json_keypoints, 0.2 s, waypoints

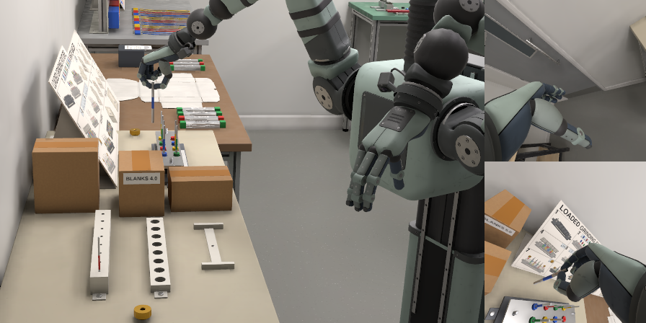R 369 -552 241, 8 -10 -99, 65 -75 12, 0, tips 14 29 90, 16 44 92, 6 36 59, -8 34 52. L 470 381 330, 0 0 -100, -97 -23 0, 81, tips 13 10 103, 18 -89 104, 3 -89 105, -11 -90 102. Base. Camera 1155 1148 718, -49 -80 -33, -86 51 4
{"right": {"points": [359.8, -540.3, 360.3, 362.9, -544.3, 240.0, 375.9, -559.3, 242.5], "thumb": [14.4, 29.4, 90.3], "index": [15.7, 44.5, 92.1], "middle": [5.8, 36.4, 59.4], "ring": [-8.2, 34.3, 52.4]}, "left": {"points": [470.2, 381.7, 449.9, 420.7, 369.9, 330.1, 518.6, 392.8, 329.6], "thumb": [12.6, 10.3, 103.3], "index": [17.7, -89.0, 104.3], "middle": [3.4, -89.5, 105.3], "ring": [-10.6, -90.1, 102.1]}, "base": [0.0, 0.0, 0.000]}

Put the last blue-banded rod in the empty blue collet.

{"right": {"points": [323.3, -578.1, 361.0, 326.3, -582.8, 240.7, 337.8, -599.0, 243.3], "thumb": [14.6, 31.8, 89.5], "index": [15.9, 42.2, 90.9], "middle": [5.7, 36.3, 60.1], "ring": [-8.2, 34.5, 52.9]}, "left": {"points": [470.6, 381.8, 449.9, 421.1, 369.9, 330.1, 519.0, 392.8, 329.6]}}
